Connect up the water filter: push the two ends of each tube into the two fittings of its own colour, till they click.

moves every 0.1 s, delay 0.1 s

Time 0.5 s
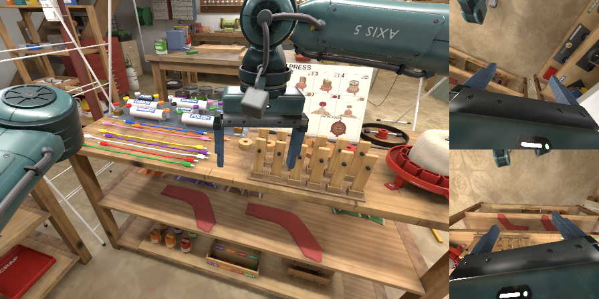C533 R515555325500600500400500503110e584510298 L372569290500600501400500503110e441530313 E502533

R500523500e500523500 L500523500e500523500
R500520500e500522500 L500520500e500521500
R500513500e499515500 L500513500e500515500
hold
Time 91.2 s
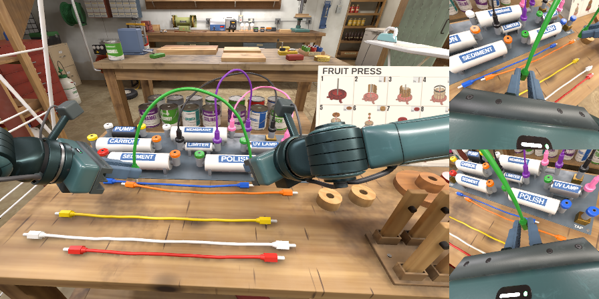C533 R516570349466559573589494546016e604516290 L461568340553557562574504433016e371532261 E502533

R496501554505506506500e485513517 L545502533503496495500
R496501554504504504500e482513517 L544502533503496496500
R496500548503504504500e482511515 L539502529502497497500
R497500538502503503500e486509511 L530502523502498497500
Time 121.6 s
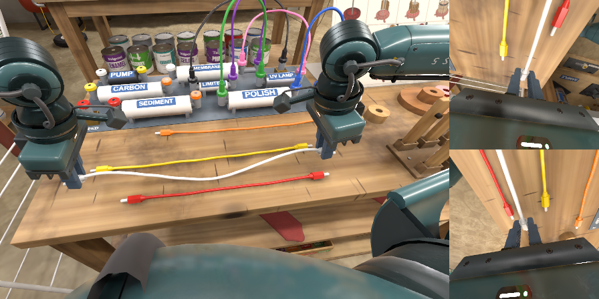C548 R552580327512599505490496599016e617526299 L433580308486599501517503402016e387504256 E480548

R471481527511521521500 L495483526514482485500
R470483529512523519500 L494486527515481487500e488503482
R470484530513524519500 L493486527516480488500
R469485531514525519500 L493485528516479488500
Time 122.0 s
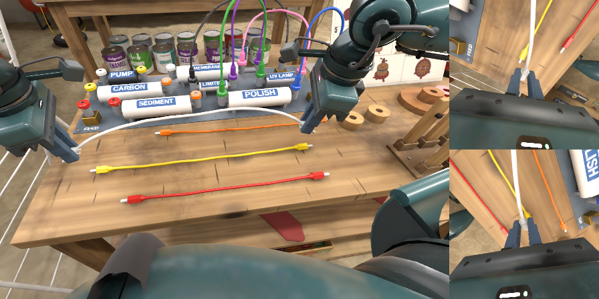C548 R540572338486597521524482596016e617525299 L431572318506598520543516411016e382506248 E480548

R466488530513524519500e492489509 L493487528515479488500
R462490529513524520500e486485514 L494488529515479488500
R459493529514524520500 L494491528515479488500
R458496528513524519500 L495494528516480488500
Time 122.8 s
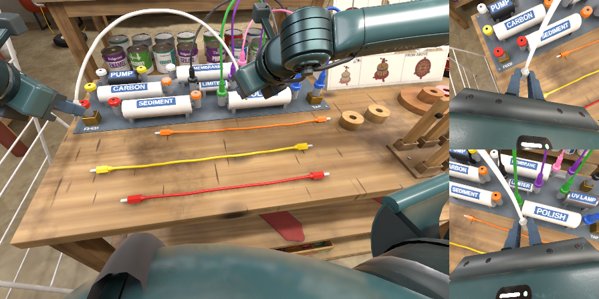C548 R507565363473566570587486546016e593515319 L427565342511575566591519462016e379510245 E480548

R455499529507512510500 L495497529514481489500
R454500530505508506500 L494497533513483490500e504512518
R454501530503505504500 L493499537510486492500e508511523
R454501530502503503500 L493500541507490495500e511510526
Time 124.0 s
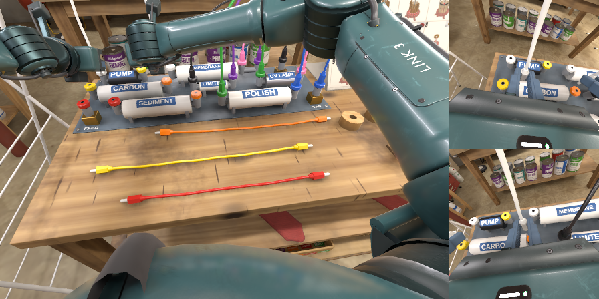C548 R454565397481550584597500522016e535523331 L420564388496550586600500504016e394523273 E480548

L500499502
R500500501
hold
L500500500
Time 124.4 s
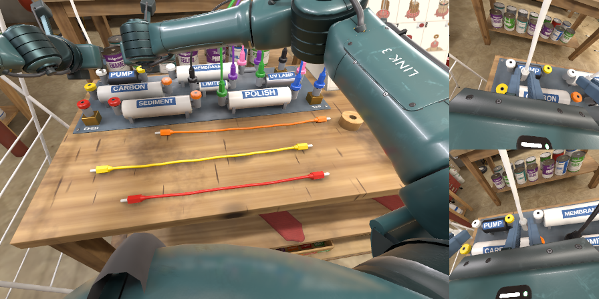C548 R453565398480550584597500522016e534523330 L420564390496550587600500505016e394523273 E480548

hold
R501500502 L499500502
R502500505 L496500505e504497503
R505501513 L492502512
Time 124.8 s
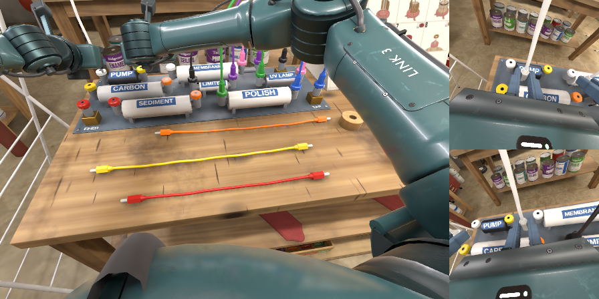C548 R453565398480550584597500522016e534523331 L420564390496550587600500505016e395523274 E480548

R509501522 L486502521
R511502528 L482504526
R511504528 L482505526501500500500
R509505523 L485505521
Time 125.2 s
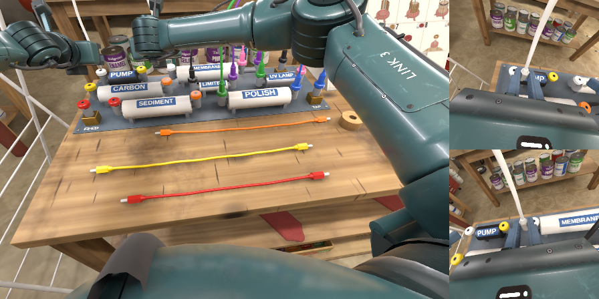C548 R457566407481551584597500522016e535526331 L414566399496550586600500505016e401526279 E480548

R506505516 L489506514
R503504508 L494504508
hold
L500501501
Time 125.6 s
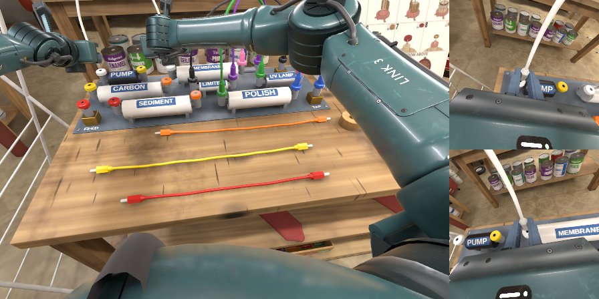C548 R459568413481550584597500522016e535528331 L410567405496549587600500505016e404530282 E480548

hold
hold
hold
R500503499e499496499 L498503499
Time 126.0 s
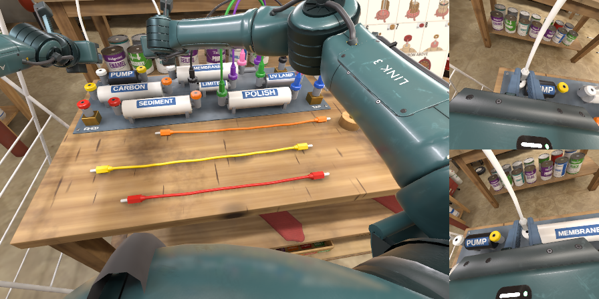C548 R459568413481550584597500522016e535528331 L410568405496549587600500505016e404530282 E480548

R500506499e498500500 L498506499
R500508499e498503501 L498508500
R500508501 L500508501
R500507501 L500507501499500500500
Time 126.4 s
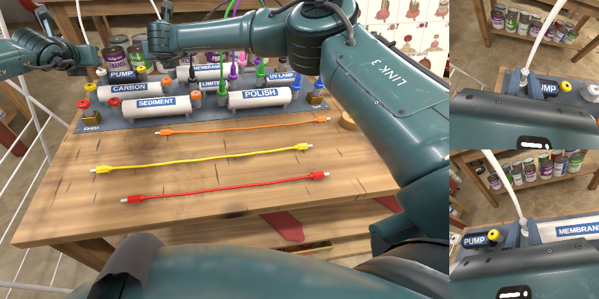C548 R459571413481550584597500522016e534529331 L409571405496549587600500505016e404532283 E480548

R499507501499500499500 L500507501
L500506500
hold
hold
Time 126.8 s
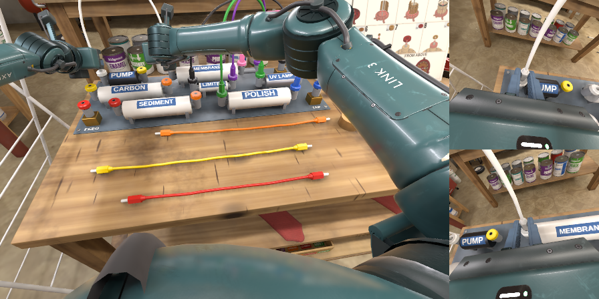C548 R459572413481551584598499522016e533529332 L409571405496549587600500505016e405533283 E480548

R500511500498500500500 L499512500498500500500
R500518500497500500500 L499518500496500499500
R500525501496500499500 L498527500494499499500
R500531501494500498500 L498536499493499500500
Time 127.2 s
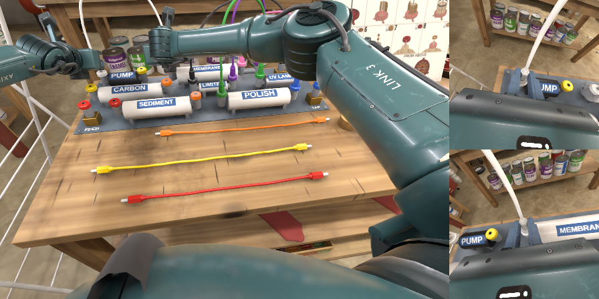C547 R459573414481551584597500522016e533531332 L409573406496550587600499505016e405535285 E480548

R501536501493500497500 L498538499492499500500
R501540501492500497500 L498543499
R501541501 L498544499
R501532501 L498539498
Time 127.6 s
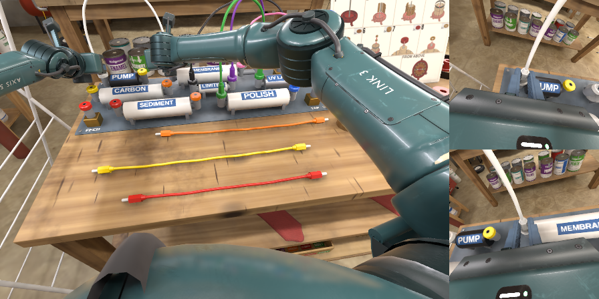C547 R458575415481551584597500522016e531533333 L409575407496549587600499505016e406537287 E480548

R500516500497500499500 L499517499495500501500
R500499500500500500500 L500499499499500501500
R500495500501500500500 L500495500500500500500
L500494500
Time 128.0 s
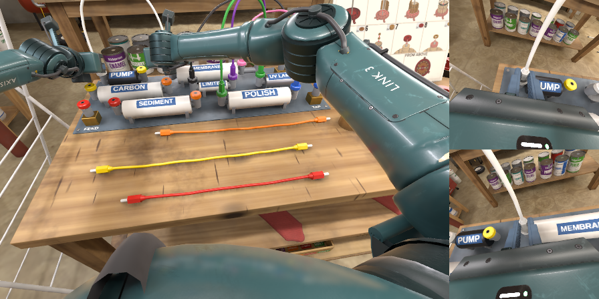C548 R459574413481550584598500522016e534531331 L410574405496549587600499505016e405534283 E480548

R500496500500500500500 L500496500
R500498500 L500497500
L500498499
hold
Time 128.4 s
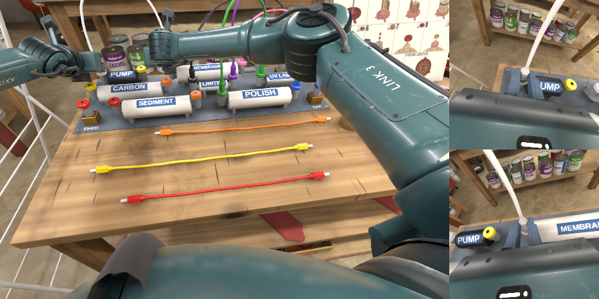C548 R459575413481551584598499522016e534531331 L410574405496549587600499505016e405534283 E480548

hold
R500499500500500501510 L500499500500500500510
R500500500500500501508 L500499500500500500508
R500499497 L500499497
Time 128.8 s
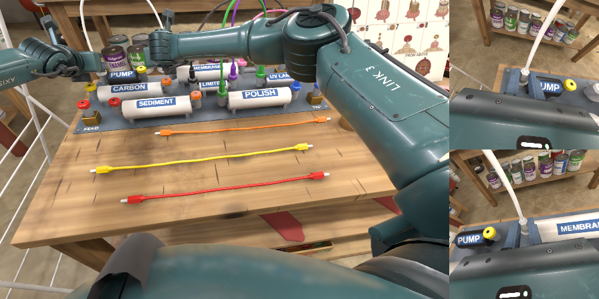C548 R459574413481551584598500522024e534531331 L409573405496549587600499505024e405534283 E480548

R502500493500499499500 L500500493499500501500e494491495
R507495483498497496500e515486502 L501496484497502503500e488482490
R513491472496495493500e523479502 L504491475494505505500
R520490461492490488500e533473501 L505491466489510509500
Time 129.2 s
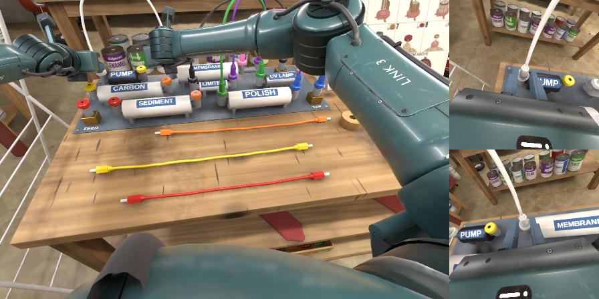C548 R462572406480554582596496526024e540526332 L410571399497553585600504501024e400527279 E480548

R526492456489486483500e537473499 L507493462485514512500
R530493454487484480500e537473496 L508495460482516514500
R532495452486483480500e533475494 L509495459481517515500
R535499456486484480500 L509496459480517515500
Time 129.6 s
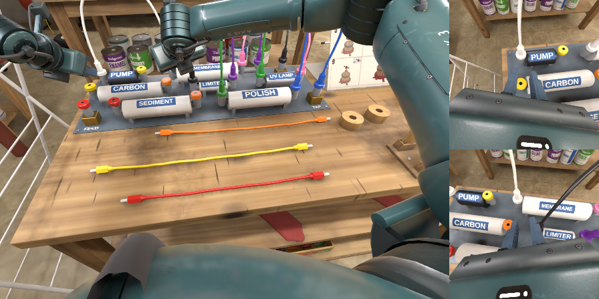C548 R473568388480571567585479548024e555515331 L413569382501570571595521478024e393518271 E480548

R540503461486483479500 L510497459480517515500
R545506465485483478500 L513500460480518515500
R547509469486483479500 L515505462481517515500
R549511470486483479500 L517509462481517515500
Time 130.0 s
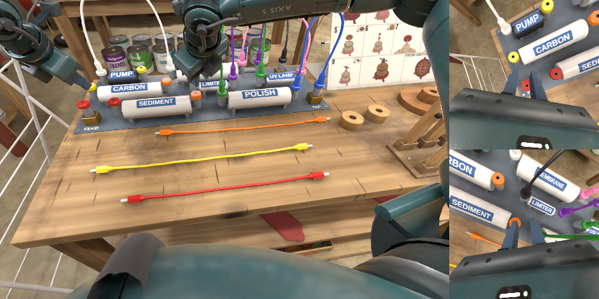C548 R491570373490587548563468571024e568510328 L417569366497587550580532450024e393512268 E480548

R550511470485483479500 L518511462481517515500
R550511470485483479500 L518510463481517515500
R550510471486483479500e521498492 L517510464481517516500
R551511471486483479500e519498492 L517510463481517516500
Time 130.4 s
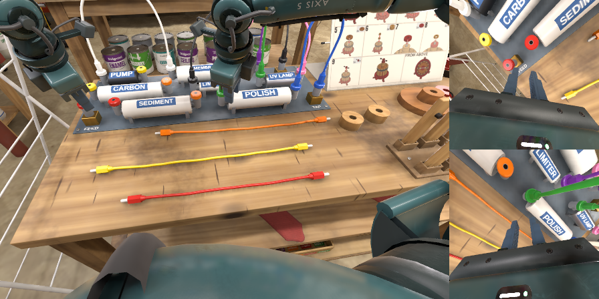C548 R511574360507595529534470589024e578510325 L424573350485595528557531424024e396508269 E480548

R551510470486483479500e518499492 L517511462481517515500
R550510471486484479500 L517510464481516515500
R550510471486484479500 L517510464481516516500e522491512
R547511473487484480500 L516510465481516515500e523492512
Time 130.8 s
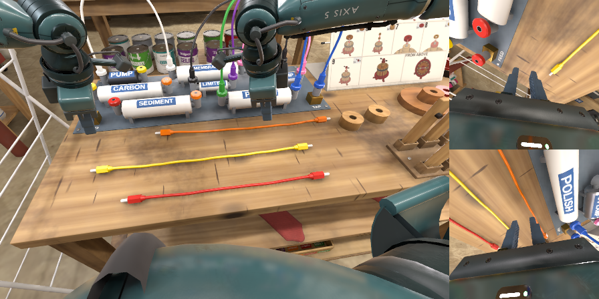C548 R532578348530594515504483598024e586510321 L430578334467594508531518407024e404504273 E480548

R543510475488485482500 L515510466482515514500e522495512
R535508480490488485500 L512510472486512512500e519498511
R525506486493492489500 L509507481490509508500
R513504493496496494500 L505504490494505504500
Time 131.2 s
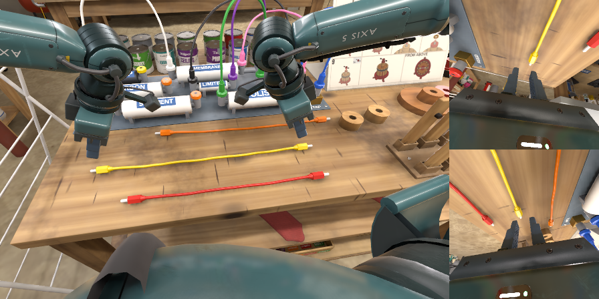C548 R546582340547588509484498599024e590512320 L435582323452587496511502401024e411503278 E480548

R505502497 L502502496
hold
hold
L500500500
hold
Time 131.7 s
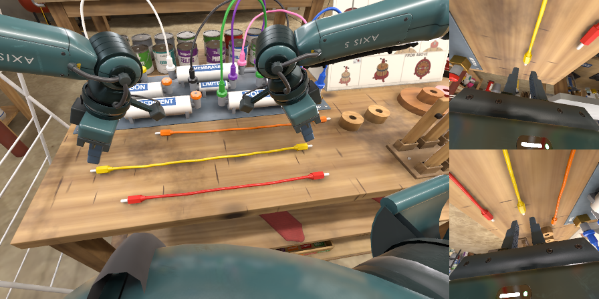C548 R548582339549587509483500599024e591512319 L436582322450587495510500400024e412503278 E480548

R500501500 L500501500
R500506500 L500506499500499500500
R499512499500501500500 L499513498
R499519499 L499520498500498500500
R500522499500501500500 L500523498
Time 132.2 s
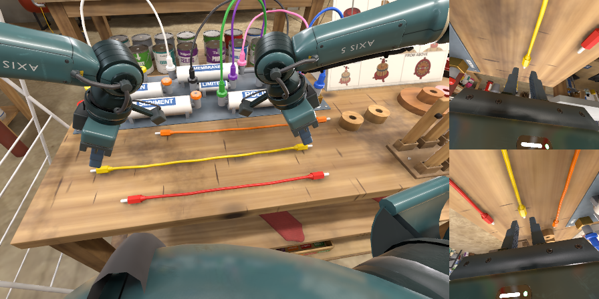C548 R548587339549587508484500599024e590514321 L435587321451587494512500401024e412506280 E480548

R500520499 L500521499500499501500
R500515500500501500500 L500516499
R500509500 L500509500
L500504500
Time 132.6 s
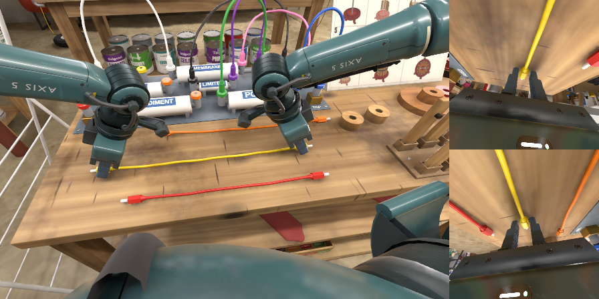C548 R548594338549587507485500599024e589517322 L435594321450586494513500401024e413509282 E480548

R500501500
hold
hold
R500500500500500500476 L500501500500500500476
hold
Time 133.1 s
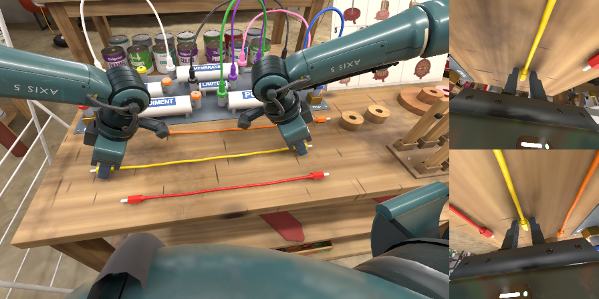C548 R548594339549587508485500599018e588517323 L435594321450586494513500401020e413509282 E480548

hold
hold
L500500501500500499500
R499497500499500502500 L500498501501500497500
R498492500499500506500 L501493501501500494500
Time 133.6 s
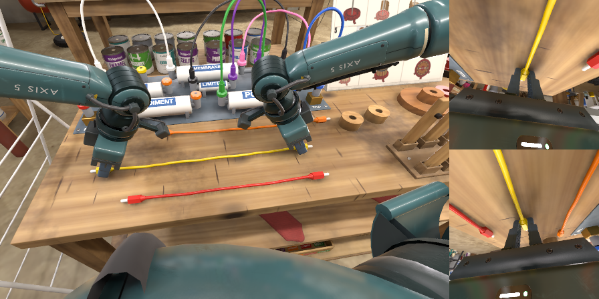C548 R548594338549587507485500599016e589517322 L436594321451587494513500401016e412509281 E480548

R497481500498500515500 L503481501502500486500
R494472500497500522500 L505472501503499478500
R488467502498502527500 L504467503506498473500
R482466507501506529500e532505473 L502468505507496473500
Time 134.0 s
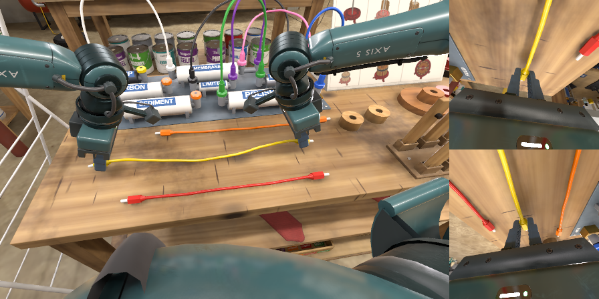C548 R546585338527596504486499599016e603518313 L437585321472596497513500401016e399507271 E480548

R474472514504512527500 L498474509509492478500
R466478520508516525500 L495481512511488483500e477502475
R461481524510520524500 L493485514512485485500e480502477
R459481525510521524500 L492486514512484485500e481504477
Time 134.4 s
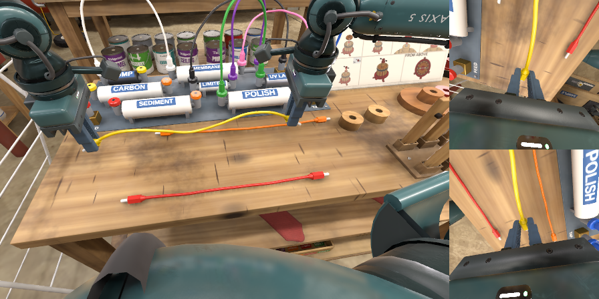C548 R534574345490599511506489599016e608519308 L436575325502600509527509404016e388508260 E480548

R457484525510521523500 L492485515512484486500
R455487524510520523500 L492487515512485486500
R451491524511520523500 L492487515512485487500
R448494523511521522500 L491489514512485486500
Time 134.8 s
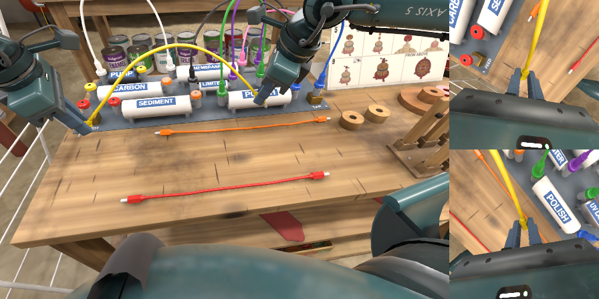C548 R516567355465588532540483590016e604518312 L433569331518594528550516415016e381510252 E480548

R445496522510521522500e470493522 L491492515512484486500
R446497521510519522500e465496524 L491496515512484486500
R446498521509517520500 L492497515512485487500
R446498522508515517500 L491498515512485487500
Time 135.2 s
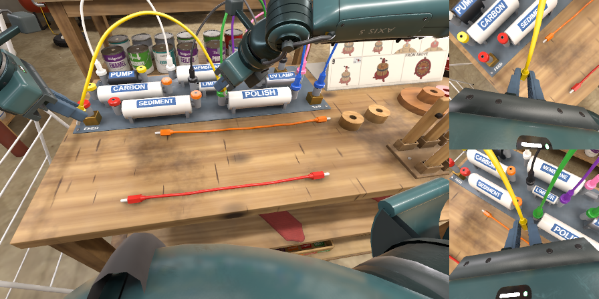C548 R494565365453569556568488572016e590517322 L430565338528583549571517432016e376515245 E480548

R448499522506511512500 L491498514512484486500
R449500523504508508500e449506520 L491497515512484486500
R451501524503505505500e449504515 L490497517512486488500
R451501524502503504500e450505511 L488498520510487489500
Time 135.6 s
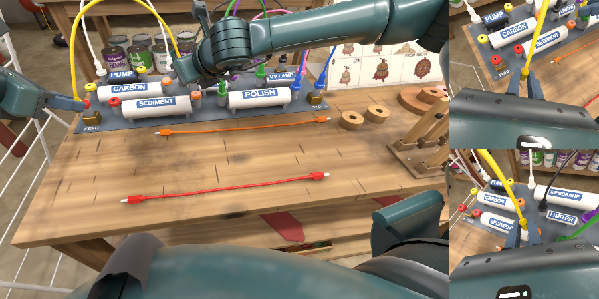C548 R472564374452557567580496560016e569519330 L426564344530567568587510452016e374519240 E480548

R451502524502503503500e450507508 L486500525508490491500
R451502524502503503500e448509505 L483501530506492493500
R452502524502503503500e448511502 L482501533505494495500
R454502523502503503500e451511498 L483501532505494495500
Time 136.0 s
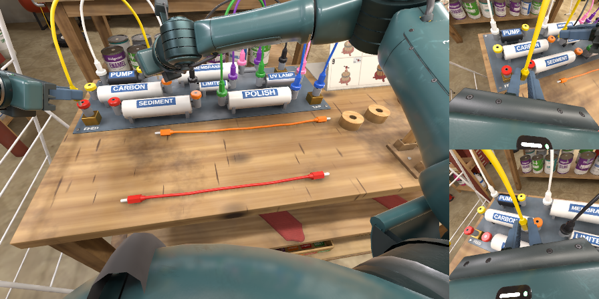C548 R452565385452553570582499557016e548522333 L420564355528555579594503465016e375522245 E480548

R463501518502502502500 L486501526504496497500
R473501513502502501500 L489501519502497498500
R485501507 L494500511
R494501503
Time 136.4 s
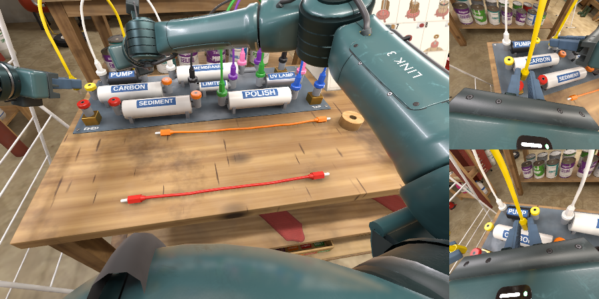C548 R438565392453550573584500554016e534526331 L415564365526551582595500470016e376524250 E480548

L500499500501500500500
hold
hold
hold
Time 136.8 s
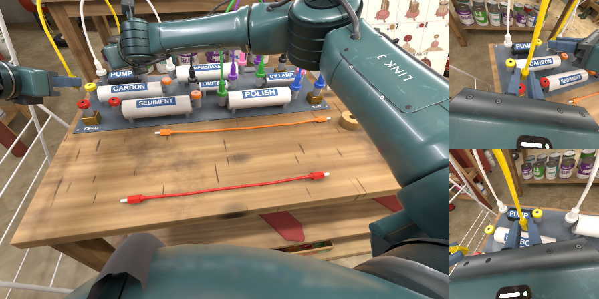C548 R437565392453550573584500554016e534526331 L415564366526550583595500470016e376524250 E480548

hold
hold
R501500500
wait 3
R500500504 L499500504
R500500510 L498501510
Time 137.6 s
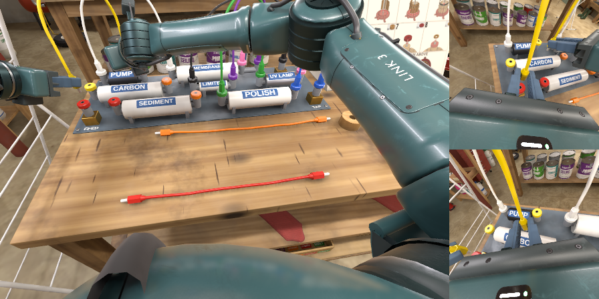C548 R438565392453550573584500554016e534526331 L415564366526550583595500470016e376524250 E480548

R499501520 L495502521
R499502529 L493503529
R499503532501500501500 L492504533500500499500
R499503530 L493505530
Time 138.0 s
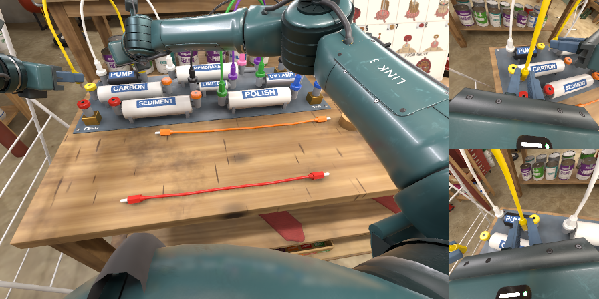C548 R437566401453550573584500554016e530529330 L413565375526550583595500470016e380529258 E480548

R499504522 L494505522
R499504513 L496505513
R500503506 L498503506
hold
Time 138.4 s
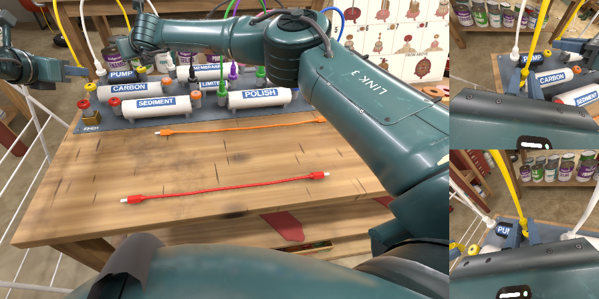C548 R437568409453549573584500554016e526533329 L411567383526550583595499470016e384533264 E480548

L500499501
hold
hold
hold
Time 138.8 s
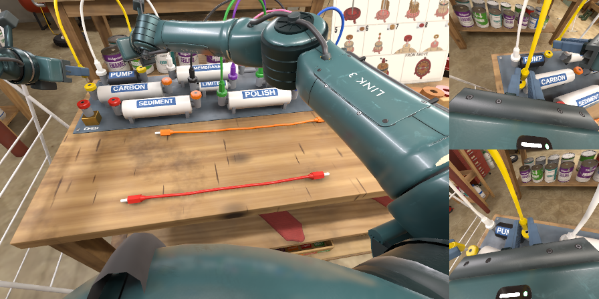C548 R437568410453549573584500554016e525533329 L410567384526550583596499470016e384533264 E480548

R500503499 L499503499
R500507499 L498507499
R499509500 L499508500
R499508501 L500508501499500500500
R499507500499500499500 L501507501
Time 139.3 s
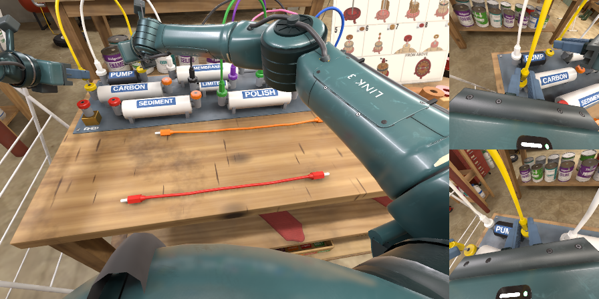C548 R437570410453549573584500554016e525534329 L410569384526550583596499470016e384534264 E480548

R500506500 L500507500499500500500
R500505500
hold
hold
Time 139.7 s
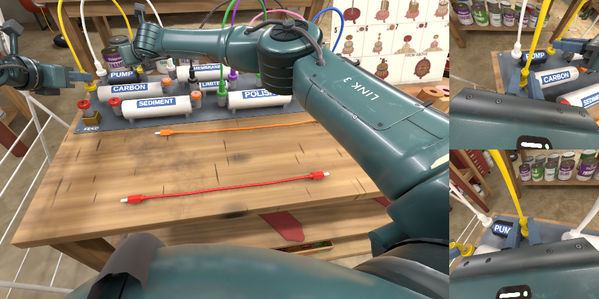C548 R437571410453550573584500554016e524535329 L410570384526550583596499470016e384535265 E480548

hold
R500511501498500499500 L500511500498500501500
R501518501497500498500 L499518499496500501500
R501526501496500498500 L499526499494500501500
R501531501495501497500 L499531498493501501500
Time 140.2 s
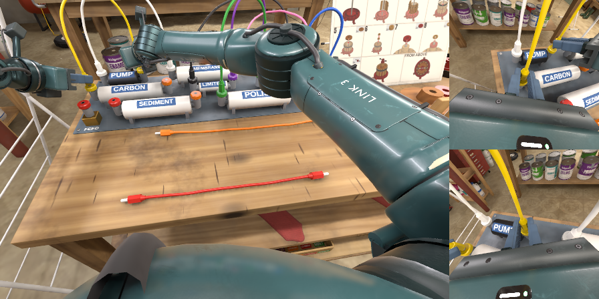C547 R436573411453550572584500555016e523537329 L410572385526550582596499471016e384536266 E480548

R501537501494501496500 L498538498492501501500
R502541501494501495500 L498542497491501501500
R502537501 L498539497
R502534501 L498536498
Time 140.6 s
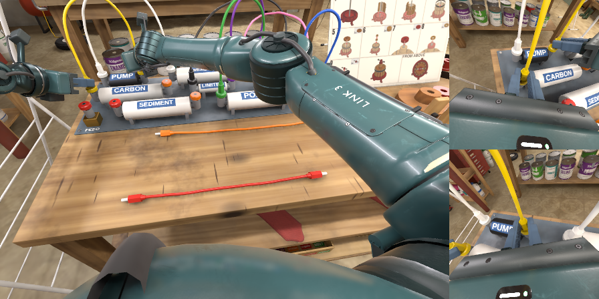C547 R436575412453550573584500554016e521539330 L409574386526549583595500470016e384538267 E480548

R501516500497501497500 L499518499495500500500
R501499499500500500500 L500500500499500500500e497490495
R501495499500500500500 L500496500500500500500e498490497
R500495499500500500500
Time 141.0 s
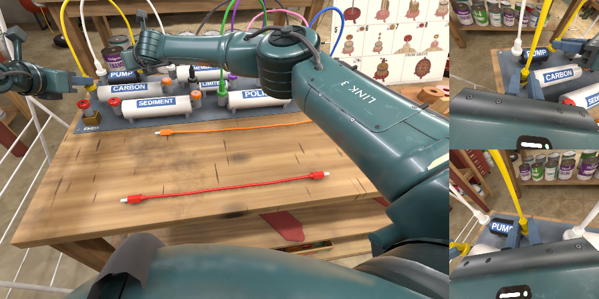C548 R437574409453549573584500554016e525536329 L410573383526550583595500470016e384535264 E480548

R500496500 L499497500
R501498500500500500500 L499499500500500500500
hold
hold
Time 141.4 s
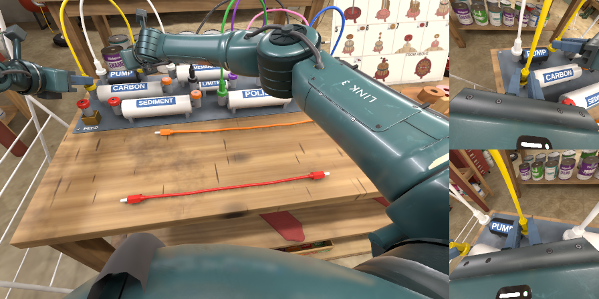C548 R437575410453550573584500554016e525536329 L410573384526550583595500470016e384535264 E480548

hold
R501499500500500500510 L500500500500499500510
R501500500500500500508 L499500500500499500508
R502500497 L500500497
R504499494e508492503 L499499494499501500500
